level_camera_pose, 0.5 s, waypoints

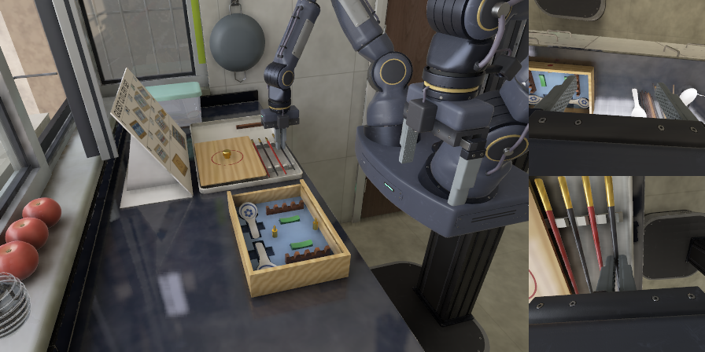R 32 521 1042, 0 100 0, 97 0 23, 5. L 231 281 451, 0 100 0, 23 0 -97, 110. Base. Camera 557, -2 52 85, 100 4 0
R508630511500600500597500523005 L558570363500600500523500403110 B500500500

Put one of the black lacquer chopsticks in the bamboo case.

R507614494500600500597500523000
